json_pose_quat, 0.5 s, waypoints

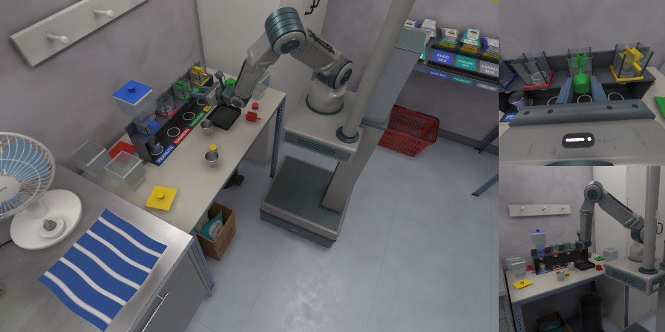R 566 218 177, 97 -4 -26, -4 -100 0, 33. Base. Camera -49 995 940, 26 -54 -80, -90 -43 0
{"arm": {"position": [0.566, 0.218, 0.177], "rotation": [0.014, 0.793, -0.017, 0.609], "gripper": 0.033}, "base": [0.000, 0.000, 0.000]}

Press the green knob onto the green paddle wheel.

{"arm": {"position": [0.593, 0.217, 0.179], "rotation": [0.013, 0.793, -0.016, 0.609], "gripper": 0.025}}
